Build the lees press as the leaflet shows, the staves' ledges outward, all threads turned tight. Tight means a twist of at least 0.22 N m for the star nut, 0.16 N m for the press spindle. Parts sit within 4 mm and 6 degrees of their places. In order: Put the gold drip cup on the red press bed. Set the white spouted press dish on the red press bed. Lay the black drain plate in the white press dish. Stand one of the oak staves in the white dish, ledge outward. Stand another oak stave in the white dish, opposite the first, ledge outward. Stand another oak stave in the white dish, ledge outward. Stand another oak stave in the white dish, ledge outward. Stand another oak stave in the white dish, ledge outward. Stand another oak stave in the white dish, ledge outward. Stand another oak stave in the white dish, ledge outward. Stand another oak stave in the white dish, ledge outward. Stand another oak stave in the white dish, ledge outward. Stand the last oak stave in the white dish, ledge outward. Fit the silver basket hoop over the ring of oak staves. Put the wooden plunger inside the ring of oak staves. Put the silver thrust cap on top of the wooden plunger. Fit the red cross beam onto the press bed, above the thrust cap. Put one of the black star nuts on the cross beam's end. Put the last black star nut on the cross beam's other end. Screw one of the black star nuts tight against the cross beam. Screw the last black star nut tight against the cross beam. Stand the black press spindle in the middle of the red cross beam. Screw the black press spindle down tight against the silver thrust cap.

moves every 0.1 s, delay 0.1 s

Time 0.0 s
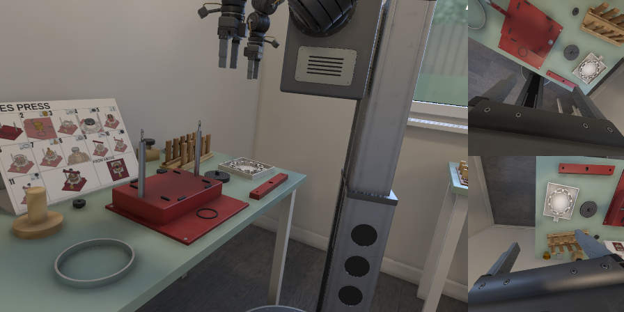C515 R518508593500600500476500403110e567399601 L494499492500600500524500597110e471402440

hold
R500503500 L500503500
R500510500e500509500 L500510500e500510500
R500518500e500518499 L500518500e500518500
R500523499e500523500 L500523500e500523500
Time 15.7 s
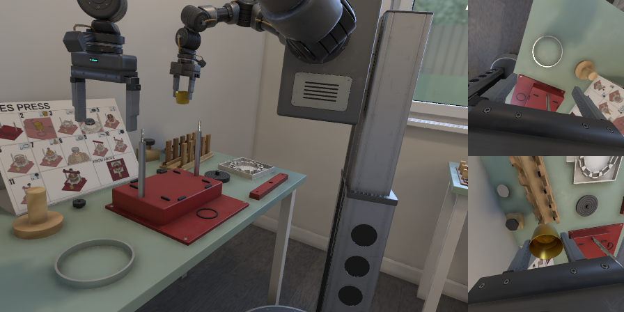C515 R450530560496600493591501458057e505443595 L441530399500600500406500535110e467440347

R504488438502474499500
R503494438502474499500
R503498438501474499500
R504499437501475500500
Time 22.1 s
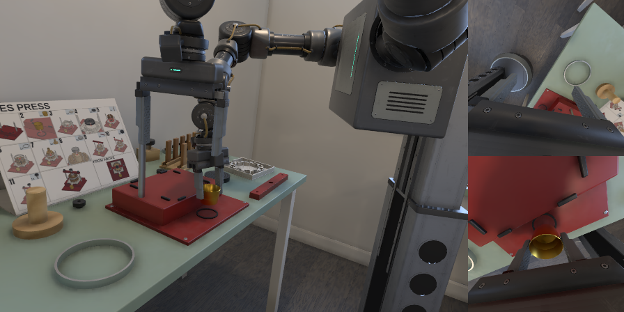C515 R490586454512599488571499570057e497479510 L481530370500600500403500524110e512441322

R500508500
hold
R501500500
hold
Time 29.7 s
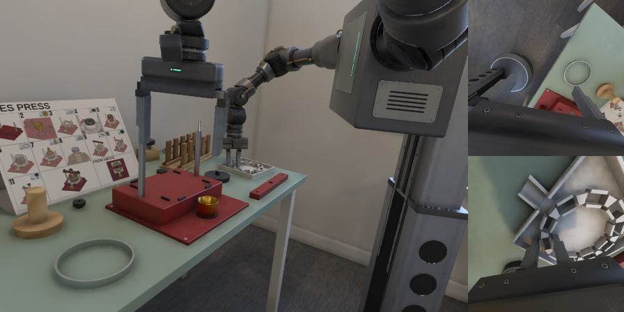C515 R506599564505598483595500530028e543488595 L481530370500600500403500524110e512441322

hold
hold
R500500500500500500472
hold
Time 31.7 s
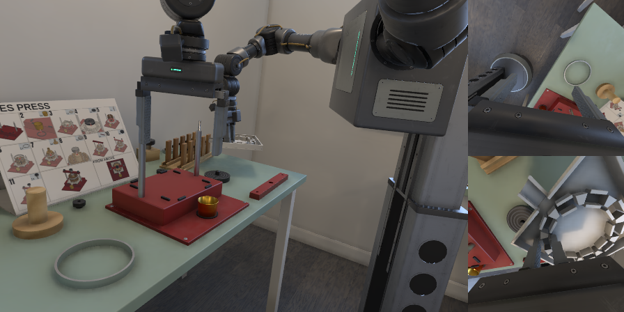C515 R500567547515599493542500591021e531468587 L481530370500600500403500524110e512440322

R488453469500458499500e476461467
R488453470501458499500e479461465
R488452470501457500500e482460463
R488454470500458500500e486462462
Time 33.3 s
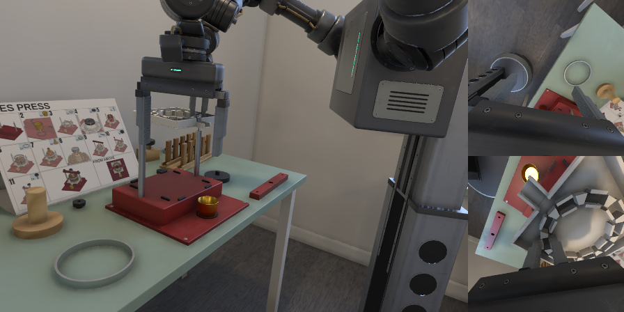C515 R474539479494598517406501465021e505437515 L481530370500600500403500524110e512441322

R499555499
R500559501
R501560500e488551498
R500554501e491551502
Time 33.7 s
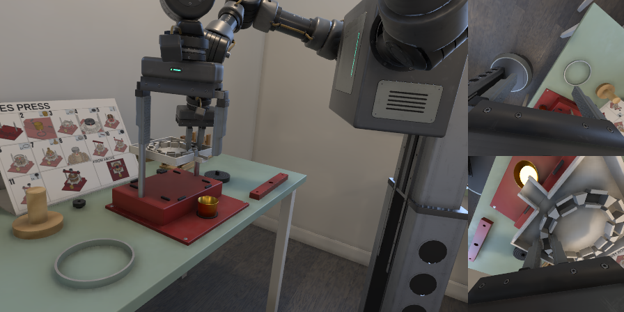C515 R474563478494598516408501461021e499453510 L481530370500600500403500524110e512441322

R500543502
R501529502
R501515501e499516503
R501505500
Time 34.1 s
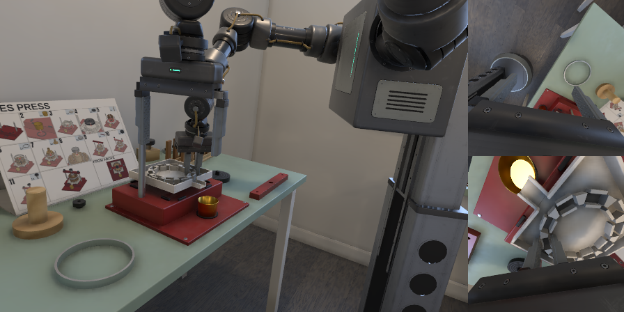C515 R474579478494598516408500461021e497470510 L481530370500600500403500524110e512441322

R500500501
R500499501
hold
hold
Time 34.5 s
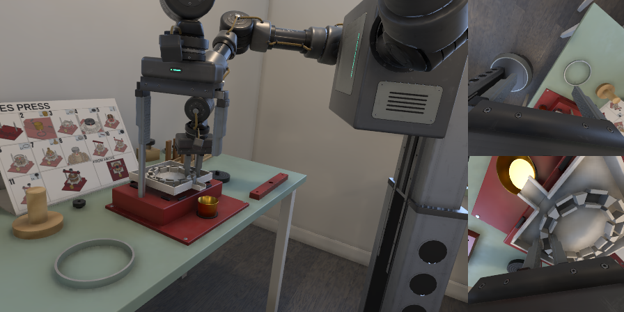C515 R474580478493598516408500461021e497472510 L481530370500600500403500524110e513441322

hold
hold
R501499500
hold
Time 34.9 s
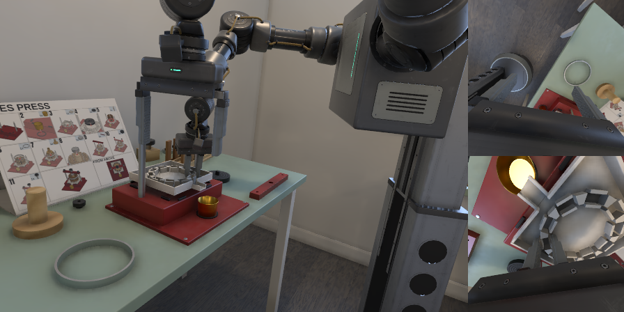C515 R474580478493598516408500461021e497472510 L481530370500600500403500524110e512441322

hold
hold
R501500501500500499500
R502502501500499497500
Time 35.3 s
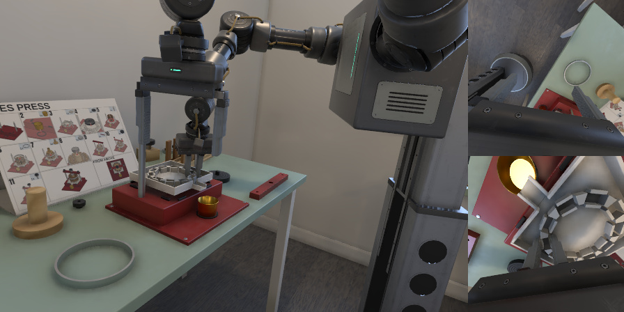C515 R474580478493598516408500461021e497472510 L481530370500600500403500524110e512441322

R502504501
R501505500500500500500
R498503499
R496501499e500507500 Le500500499
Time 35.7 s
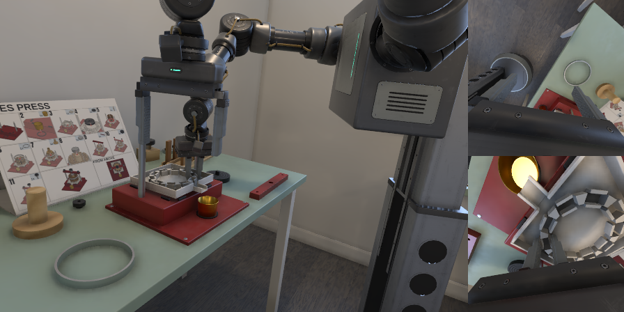C515 R474582479496599517408503461021e497474510 L481530370500600500403500524110e512441322

R497502499500500501500e500509503
R500504500499500503500e500509506 Le499500501
R501504500499500504500
R502504501
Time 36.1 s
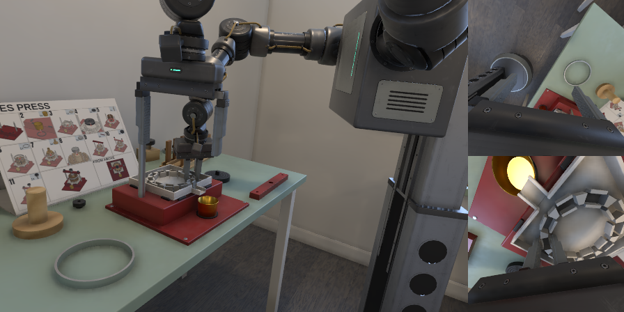C515 R473583478494598516408501461021e497477511 L481530370500600500403500524110e512441322

hold
hold
R501501500500500500510
R500501500500500500507
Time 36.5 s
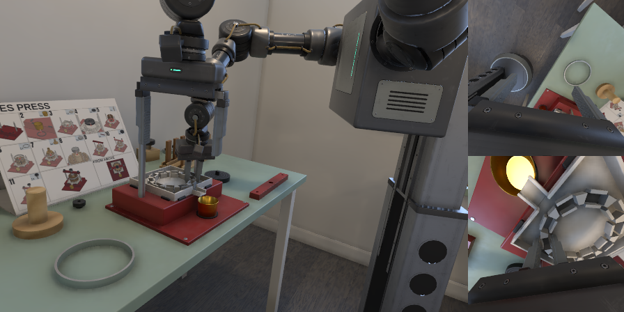C515 R474584479493598516408500461021e497478512 L481530370500600500403500524110e512441322

hold
R500500500
R500499500
R500494500
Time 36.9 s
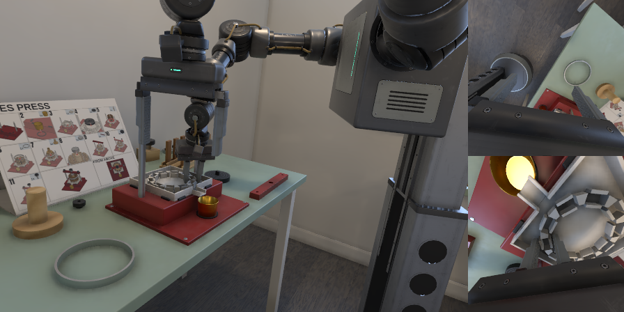C515 R474585479493598516408500461028e497478512 L481530370500600500403500524110e512441322

R501486500
R502475501499503500500
R505465503498506500500
R514459509498511499500
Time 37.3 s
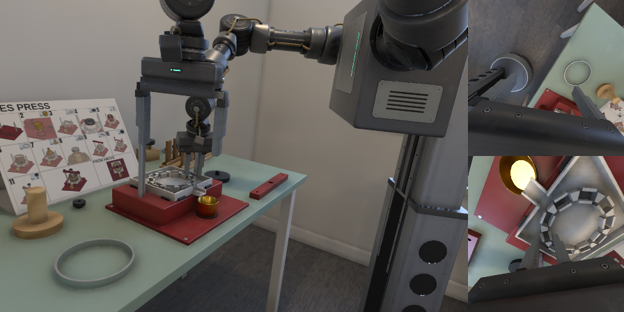C515 R474577479493599515407499464028e497474513 L481530370500600500403500524110e512441322

R525456515497515499500
R534460521496516499500
R539465526496516499500
R539468530497516499500
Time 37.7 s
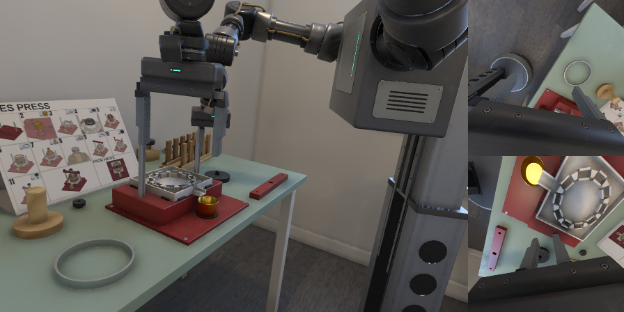C515 R485559486497599511401499484028e499461527 L481530370500600500403500524110e512441322

R536469534497516499500e521465544
R529468539496516499500e527465546
R521467544496516499500e533471553
R512469548496516499500e537479555
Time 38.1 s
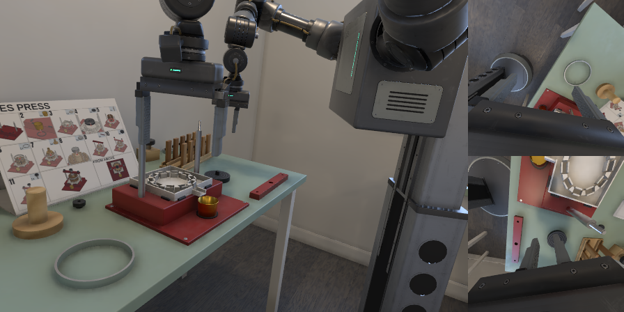C515 R499545501499600506400498507028e507448547 L481530370500600500403500524110e512441322

R505471549496516500500
R502474545497514500500
R501478538498511500500
R500484526499508500500
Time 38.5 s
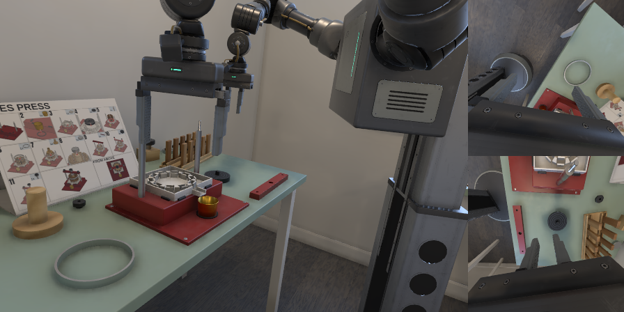C515 R500533521500600501404499528028e523441569 L481530370500600500403500524110e512441322

R500490515499505500500
R500495507
hold
hold
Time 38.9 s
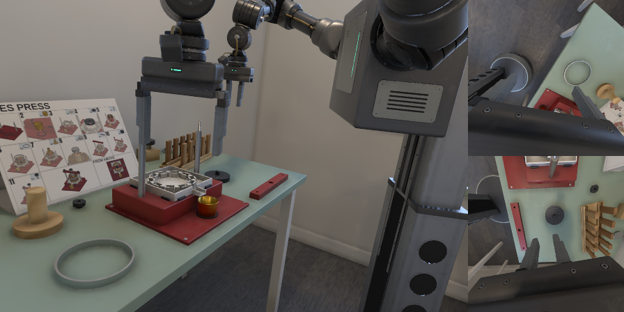C515 R500530527499600499406500534028e530440577 L481530370500600500403500524110e512441322

hold
hold
B501500502
B507500511
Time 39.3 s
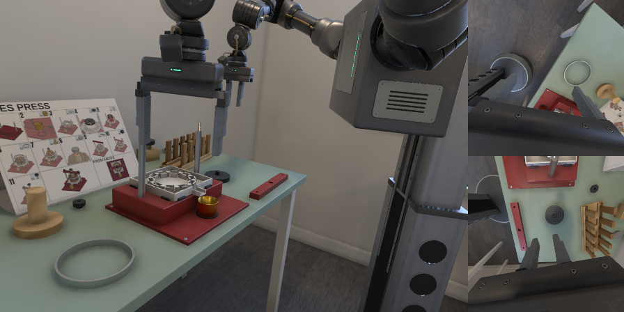C515 R500530527499600500406500534028e530440577 L481530370500600500403500524110e512441322

B516500527
R497501499 L498501499 B522501538
B520501535
B512500520
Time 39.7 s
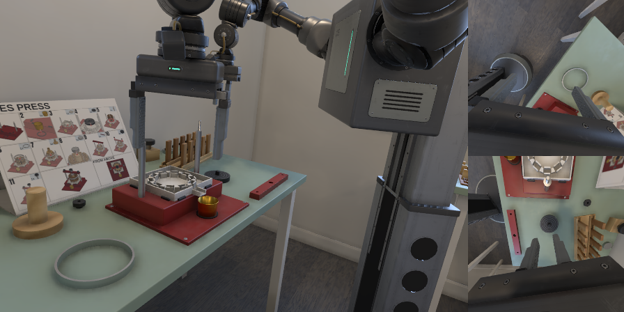C515 R489530521499600499404499527028e515440572 L481529363500600500402500517110e516441317

hold
R507498504
hold
L499500501
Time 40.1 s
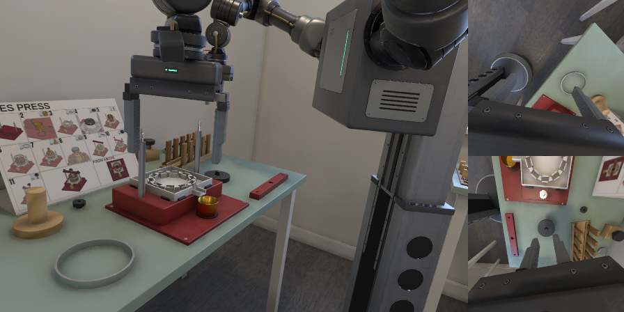C515 R484530517499600500403499524028e508440569 L482529359500600500401500514110e517441314

hold
hold
hold
hold
